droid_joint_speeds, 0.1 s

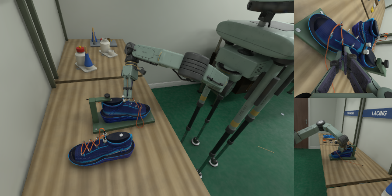R joints -11 119 100 97 92 113 157, 724 -164 112, 37 63 -69, 66 35 67, 3. Torso joints 603. Base. Camera 954 359 577, -43 -64 -64, -87 48 10

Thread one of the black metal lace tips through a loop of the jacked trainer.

[-0.44, -0.20, -0.62, -0.29, -0.56, -0.35, 0.21, 1.00, -0.001, 0.000, 0.000, 0.00]
